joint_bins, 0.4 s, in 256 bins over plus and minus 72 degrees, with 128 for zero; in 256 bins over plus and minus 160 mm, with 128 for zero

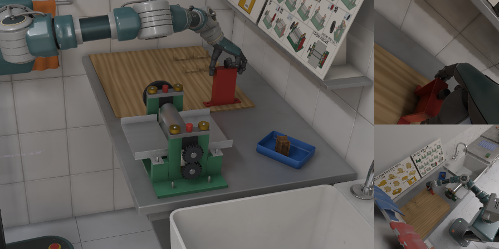R joints 99 12 -117 62 75 -51 64, 734 -3 982, 0 0 -100, 100 -4 0, 86, tips 15 -4 124, 23 97 126, 6 97 126, -10 41 66, -22 40 59. Torso joints 721. Base. Camera -19 -1477 1739, 33 79 -51, 93 -36 6

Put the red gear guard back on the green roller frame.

128 128 128 128 128 128 128 200 128 133 129 128 125 128 128 125 128 128 128 128 128 128 128 128 128 128 128
